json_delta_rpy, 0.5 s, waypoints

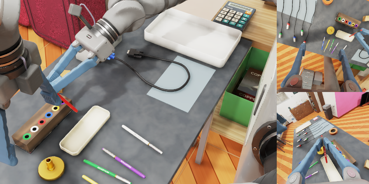R 542 14 195, 40 83 -40, 84 -50 -19, 6. L 458 179 280, 0 0 -100, 2 -100 0, 124. Camera 140 432 757, 27 -62 -73, -92 -40 -1

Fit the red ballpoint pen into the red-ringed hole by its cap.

{"right": {"position": {"x": 47.6, "y": 7.3, "z": -8.6}, "rotation": {"roll": 14.6, "pitch": -18.5, "yaw": -3.6}}, "left": {"position": {"x": 0.1, "y": 0.0, "z": 0.0}}}
